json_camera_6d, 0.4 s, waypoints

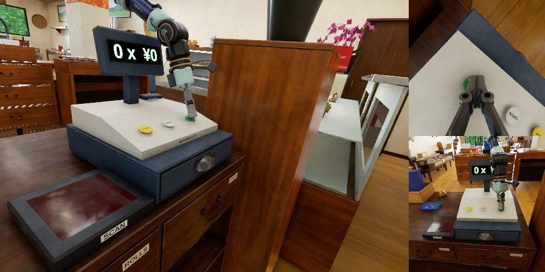R -38 -73 643, 23 95 21, 15 18 -97, 0. Base. Camera 1107, 11 -93 -34
{"arm": {"position": [-0.038, -0.073, 0.643], "rotation": [0.962, -0.252, 0.103, 0.152, 0.181, -0.972], "gripper": 0.000}, "base": [0.000, 0.000, 0.000]}

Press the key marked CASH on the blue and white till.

{"arm": {"position": [-0.037, -0.088, 0.633], "rotation": [0.964, -0.247, 0.100, 0.148, 0.182, -0.972], "gripper": 0.040}, "base": [0.000, 0.000, 0.000]}
